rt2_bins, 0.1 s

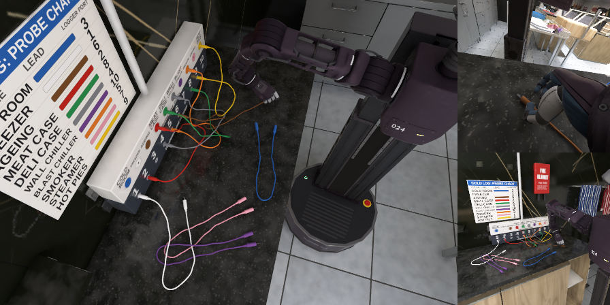R 8 -466 25, -41 12 -91, 26 97 1, 13, tips 15 22 90, 14 57 91, 6 36 63, -8 34 56, -18 33 49. Base. Camera 758 -249 903, -43 -25 -87, -45 89 -3

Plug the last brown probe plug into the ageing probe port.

0 128 128 122 128 128 128 215 128 128 128 128 128 128 128 128 128 128 128 128 128 128 128 128 128 128
